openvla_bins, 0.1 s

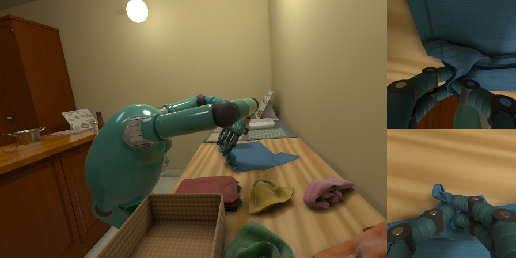R 165 100 1000, -42 89 18, 1 -20 98, 0, tips 0 -6 145, 12 8 146, -12 10 146. L 167 77 1282, -46 87 18, -2 19 -98, 0, tips 0 7 145, 12 -5 146, -12 -5 146. Base. Camera 1156, -12 -98 -18

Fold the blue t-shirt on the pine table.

116 130 129 128 128 125 1 128 128 128 128 128 128 128 128 128 124 129 129 128 129 124 0 128 128 128 128 128 128 128 128 128 128 128 128
